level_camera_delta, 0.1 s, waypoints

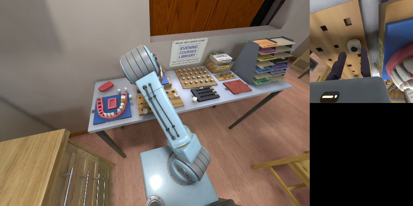R -66 550 572, 0 100 0, -25 0 97, 38. Base. Head -14 51. Camera 1534, 0 78 63, 100 0 0

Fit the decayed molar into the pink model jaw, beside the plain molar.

R499514500
